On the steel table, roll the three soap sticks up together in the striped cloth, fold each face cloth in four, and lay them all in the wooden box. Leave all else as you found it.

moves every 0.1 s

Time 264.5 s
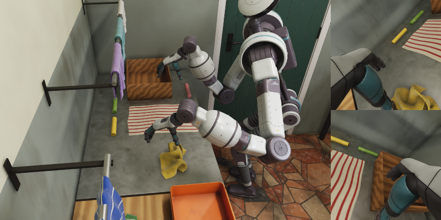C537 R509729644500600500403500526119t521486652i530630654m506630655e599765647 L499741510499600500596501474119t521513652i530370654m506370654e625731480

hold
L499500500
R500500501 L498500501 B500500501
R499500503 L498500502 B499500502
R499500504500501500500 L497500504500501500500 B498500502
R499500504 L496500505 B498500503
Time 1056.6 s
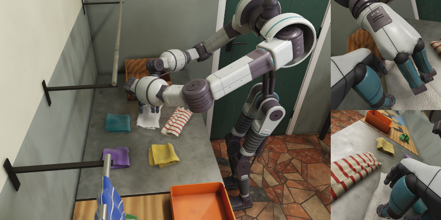C537 R489757600500600499491499400062t521516653i529599654m506600655e565716706 L467756602500600501491501400063t521484653i529401654m506400655e537669501

R500508497 L500507504
L500504502
hold
hold
hold
R500502500 L501502499
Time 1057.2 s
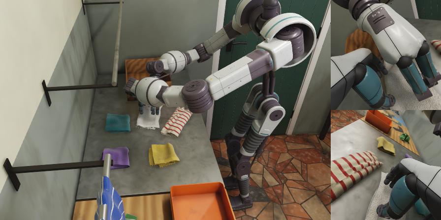C537 R489759600500600498491498400062t521516653i529599654m506600655e566717705 L467758604500600502491502400063t521484653i529401654m506400655e537670502

R500504500 L501505499500501500500
R500507501 L501507500
R499509501 L501508501500501500500
R499510501 L500510500
R500510501 L501512499501501500500
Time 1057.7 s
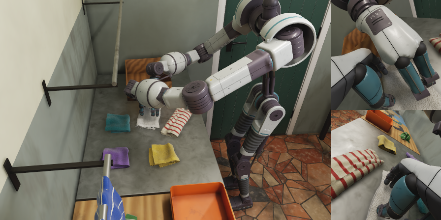C537 R489763600500600498491498400062t521516653i529599654m506600655e566718705 L467761604500600502490502401063t521484653i529401654m506400655e537673503

R500511501 L501512499
R499510500 L502511500500501500500
R499509500 L501509500
R499509501 L501509500500501500500e500502503
R500508501 L501508500
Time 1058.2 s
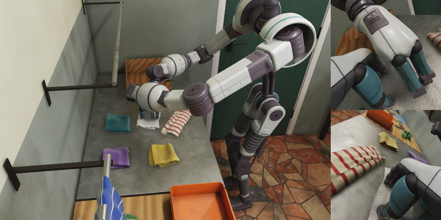C537 R488768600500600498491498400062t521517653i529599654m506600655e567719704 L468767603501600502488502401063t521484653i529401654m506400655e538676505

R500505501 L501505500
R500504501
hold
Ri501500501 L500503500
Li501499500
Rt500503500i500499500m500498500 Lt501496500i501501500m500501500
Rt500505500i500495500m500495500 Lt501493500i500505500m500505500
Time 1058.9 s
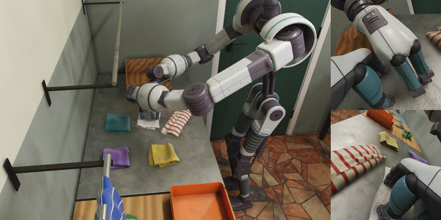C537 R488769600500600498491498400062t521517653i530599655m506599654e568719704 L468768603500600502488502401063t521484653i530401654m506401654e538676505

Lt500494500
Rt500505500i500495500m500495500 Lt500495500i500505500m500505500
Ri500494500m500495500 Lt500496500i500505500m500505500
Rt500504500i500494500m500495500 Lt500496500i500505500m500505500
Rt500504500i500494500m500495500 Lt500496500i500505500m500505500
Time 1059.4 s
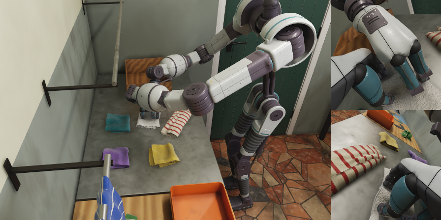C537 R488769600500600499491498400050t521521653i530591655m506592654e568719704 L468768603500600502488502401049t521478653i530408655m506409654e538676505

Ri500494500m500495500 Lt500495500i500505500m500505500
Rt501504500i500494500m500495500 Lt500495500i500505500m500504500
Rt501504500i500494499m500496500 Lt500495500i500505500m500504500
Rt500505500i500494499m500496500 Lt500495500i500505500m500504500
Rt500505500i500495500m500496500 Lt500495500i500505500m500504500
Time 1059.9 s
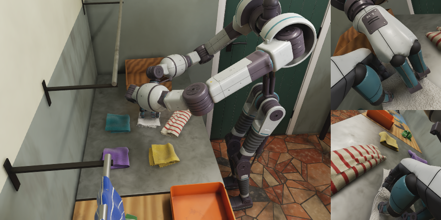C537 R488769600500600499491499400038t521525653i530583654m506584654e568719704 L468768603500600502488502401037t521472654i530415655m506415654e538676505

Rt500505500m500496500 Lt500494500i500505500m500504501
Rt500505500i500496500m500496500 Lt500494500i500505500m500504501
Rt500505500i500495500m500496500 Lt500494500i500506500m500505500
Rt500505500i500495500m500496500 Lt500494500i500506500m500506500
Rt501506500i500495500m500496501 L500503500t500493500i500506500m500506500
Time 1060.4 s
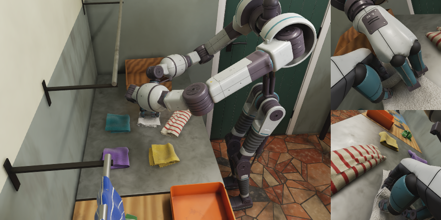C537 R488769600500600499491499400026t521530653i530576655m506578654e568719704 L468768603500600502488502401023t521466654i530423655m506422655e538676505

Rt501506500i500494500m500496501 Lt500493500i500507500m500506500
Rt500506500i500494500m500495500 Lt500493499i500507499m500506499
Rt500506500i500494500m500494500 Lt500492499i500508499m500506499
Rt500507500i500493500m500495500 Lt500496499i500507499m500506500
Rt500502500i500493500m500494500 Lt500497499i500507499m500505500
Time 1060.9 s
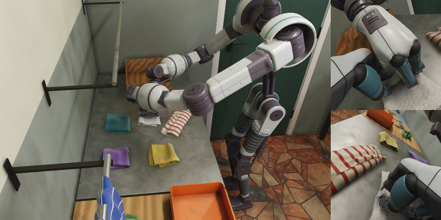C537 R488768600500600498491498400015t521535654i530569656m506572655e567719704 L468768603500600502488502401011t521461654i530430655m506430655e538676505

Ri500491498m500494499 Li500502499m500506499
Ri500496498m500493499 Lt500491498i500505498m500503498
Rt501503499i500498499m500494499 Lt501482495i499510496m501504497
Rm500494499 Lt502474492i499516494m501507496
Rt501510498i500495498m500498498 Lt503473490i499517493
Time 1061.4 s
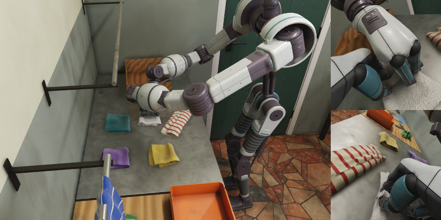C537 R488768600500600498491498400011t521534654i530566655m506565655e567719704 L468768603500600502488503401006t521459654i529432655m506432654e538677505

Rt502519496i499489496m500496497 Lt503474491
Rt503527492i499484493m501493496
Rt503528491i499483493
Rm501492496
hold
Ri500483493
hold
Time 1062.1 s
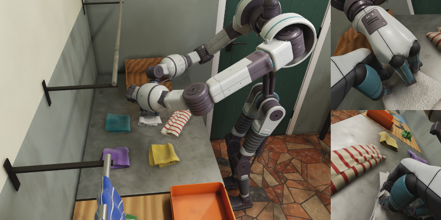C537 R488768600500600498491498400006t521538653i531564655m506565654e567719704 L468768603500600502488502401006t521459653i529432655m506432654e538676505

hold
hold
R501502500 L499501500
R501499500500501500500 L499498500
R501496500 L499494499
R501492500500501499500t503526492m500492497 L500491499m500508497
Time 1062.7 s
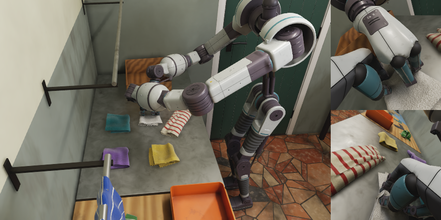C537 R488767600499600499490498401005t521538653i532564655m506565654e568719704 L468766603501600502488502401006t521458653i529433655m506432654e538676504

R501489501500502499500 L499487500
R501487501i497483493 L499485500
R501486500501501500500t503527491m501491496 L499484500t503474491
R501484499 L499484499i500517494e497487495
R501484500 L499483499499500500500e497486495
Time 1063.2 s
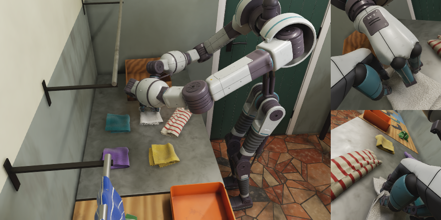C537 R488759600500600499488499401005t521539654i531563655m506565654e566717705 L468758604500600502488502401005t521458654i530433655m505433654e537671502

R501485500501501499500i498482493 L499482499i500517493e498489495
R501484500 L500482499500500500500t503473491i499517493m501508497e499491495
R501483500501499500500m500491496 L499482498500499500500e500490494
R500479501502495500500t504529491m500491496 L498478497501496500500e501487490
R499476502503492500500i500482493 L497475495501492500500
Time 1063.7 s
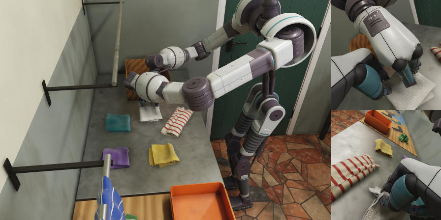C537 R488749601499600502492502400005t520538654i528562655m505564654e562714706 L468747603500600502491502400005t521458654i529433655m506433654e537665498

R498474503505488499500m501491496 L496473493501488500500i500518493
R497473503505486499500 L496472492502485500500
R496474503505484500500m501490496 L495474491502483500500m501508496
R496478503506483500500 L495477491502483500500t503472490e506480479
R495483503506484500500t503530490 L495482492502484500500e506481481
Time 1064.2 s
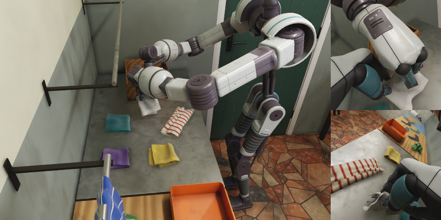C537 R486736603497599511520511403005t521538654i528563655m506563655e550705703 L466734600499600505519505402005t520459654i531433655m506433654e539656488

R495489503505485500500 L495488492502484501500m500509496e506484483
R495496503504486500500 L496495492502485501500e506488486
R494498503503487501500t503530490 L495497492502486501500e506489488
R493500503503487501500 L494499492502486501500e505489490
R493501503504486501500 L495500492502485502500
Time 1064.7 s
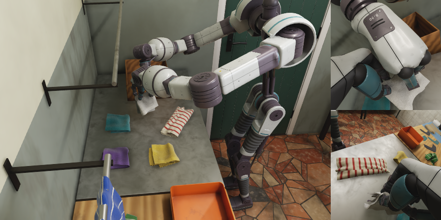C537 R482733604492599515544517412004t521538654i528563655m505563655e542699698 L464732597496600508544509411005t519458654i531434655m505433655e542649482

R492501502504486502500 L494500491502484502500
R491500502504486502500 L494500491502485502500
R490501503504486502500 L495500492502485502500
R490501502503485502500 L495501492502485503500
R490501502503486503500 L495501492502485503500
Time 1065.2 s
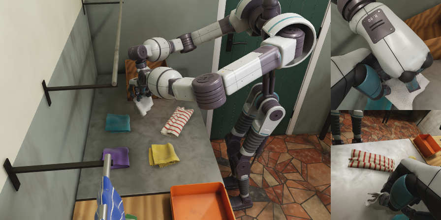C537 R477733605484597517566524428004t522538654i528563655m506563655e536694693 L461732593490599510566514426005t518458654i531434655m505433655e544648477

R490501503503487503500 L495500492502486503500
R490501503503488502500 L496501493502487502500
R490500502503489502500 L496501493502488502500
R492501502502491502500 L496501493501490502500
R493501502502492502500 L497501494501491502500
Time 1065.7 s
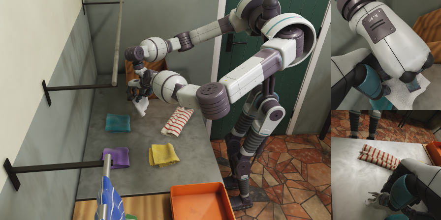C537 R472734605476596517578529444004t522538654i528563655m506563655e532690689 L459732591485598511579519442005t517458654i531434655m505433655e549657474

R494501503501494502500 L497500495501492502500
R495501502501496501500 L498501496500494502500
L499501497
L499501497
R500501502500500501500
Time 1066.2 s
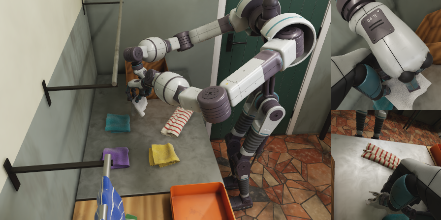C537 R470734606474595516581530449004t522538654i528563655m506563655e531689688 L459732590482598511582521447005t517458653i531434655m505433655e550661474

hold
hold
hold
hold
hold
hold
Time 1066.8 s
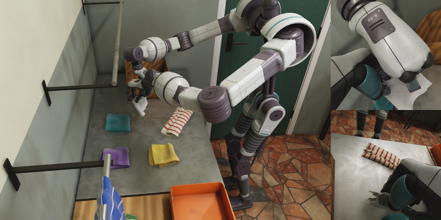C537 R470734606474595516581531450004t522538654i528563655m506563655e531689688 L459732590482598511582521447005t517458653i531434655m505433655e550661474

hold
R497502505 L497501501
R495503509 L495503506
R494505513 L494506510
R493507515 L493507512
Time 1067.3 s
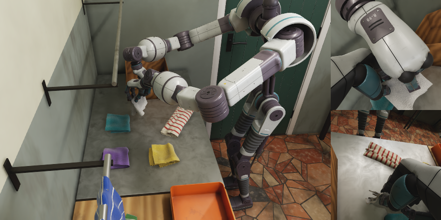C537 R468735609474595516581531450004t522538654i528563655m506563655e531688689 L457733594482598511582521447005t517458653i531434655m505432655e549662477

R493509515 L493508511e493505511
R494510514 L494509511500500501500e495506511
R495511511 L496511508e497508509
R496511508 L497511506501499501500e499509507
R499513504 L499513502501499501500
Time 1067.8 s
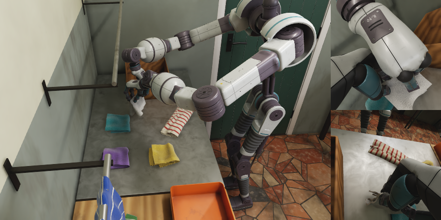C537 R466740614474595516581531450004t522538654i528563655m506563655e532689692 L455738599482598512582522448005t517458653i531434655m505432655e546666482

R502514501501501501500 L501514498501500502500
R504514498 L505515495501500503500
R507514496501501502500 L508514493501500503500
R510510494 L510510491502500503500
R513506493501500502500 L512505490502500504500
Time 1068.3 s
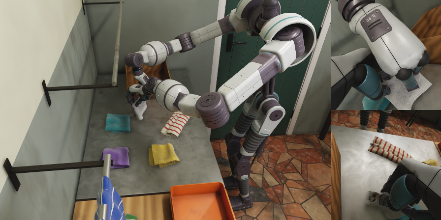C537 R469746612472594518580533450004t522538654i528563655m506563655e534692692 L458744597477596515581527448005t517458653i531434655m505432655e551673480

R514503492501500502500 L515504489502500504500
R515503491501501502500 L515503488503499504500
R515504492501501502500 L515505488503499504500
R514506492501501502500 L515506489502500505500
R513507492501501502500 L514508489502500505500
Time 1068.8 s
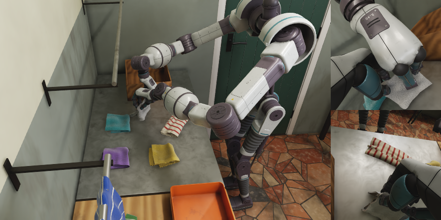C537 R477748607469593520579537450004t522538654i528563655m506562655e537695692 L466746593470593519579536450005t517458653i531433655m505432655e561681473

R513508493501500503500 L513509489503500505500
R513510493502500503500 L513511490503500504500
R512511493502501502500 L512511490502500504500e520513491
R511511493501501502500 L511511490502500504500
R511512494501501502500 L511512490502500503500
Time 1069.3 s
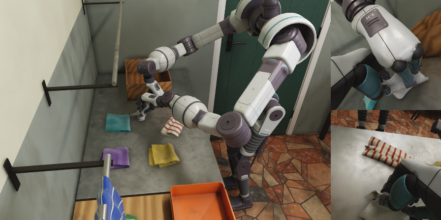C537 R483753604465591522577541452004t522538654i528563655m506563655e539698691 L472751588463590523576543452005t517458653i531433655m505432656e572688468

R512513494501501502500 L512514491501500502500
R511512494501500502500 L511513491501500502500
R510512494 L510512491501500502500
R510512494500501501500 L510513492501500502500
R510512494500501501500 L509512492501499502500
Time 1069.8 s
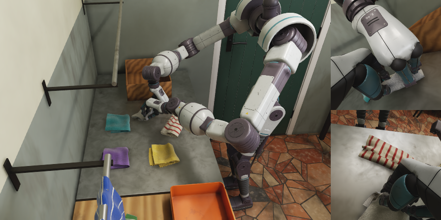C537 R488759600463590523576543452004t522538654i528562655m506563655e541702690 L477757585461588525575547452005t517458653i531433655m505432656e581695466

R510511495 L510512492501499502500
R510511495501501501500 L509511492500500502500
R510512495 L509512492500500502500
R509511495500500501500 L508511492
R507510496 L508511493501500501500
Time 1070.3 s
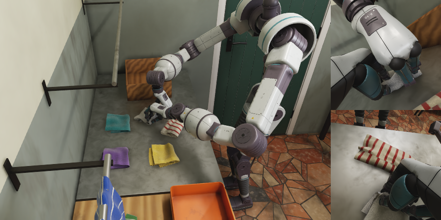C537 R493764597462589524576545453004t522538654i528562655m506562655e543705689 L482762582459587526574549453005t517458653i531433655m505432656e589701465

R505507497500501501500 L506508494
R504506498500501501500 L504506495
L502503496
hold
R500501501
hold
Lm501510495
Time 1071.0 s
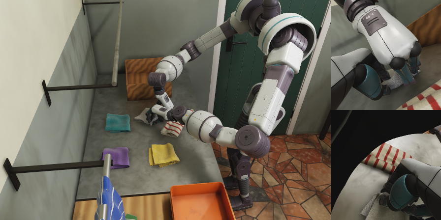C537 R494766596462589524576545453004t522538654i528562655m506563655e544706689 L483764581458587527573550454005t517458653i531433656m505432656e593702464

Rt501521494i501493497m500500498 Lt505483495i498509496m501503497
R501501500t500503498i502512501m500516501 Lt504501499i498488501m500489499
Rt499490499i501522501m500522500 L501501497t504514500i499482500m500485499
R502500500t499486499i501523498m501518499 Lt503517500i499480499m500485499
R502499499t500487500i500518498m501514499 L502499499t501515500i500486498m500487500
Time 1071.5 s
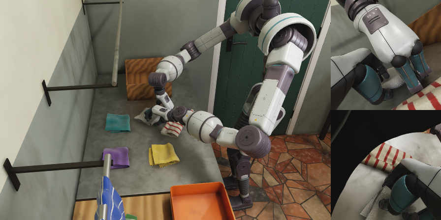C537 R495766596462589524575545453036t521529653i530586655m506585654e544706689 L484764580458587527573550454036t521471653i530413655m506415654e593702464

R503499499t500495500i500507499m500507500 L502499499t500506500i500494499m500493500
R503500498499500499500i500501500m500503500 L502499498t500501500i500499500m500498500
R503500498t500501500 L502499498
R503499498 L502499498499500499500t500499500
L502499498
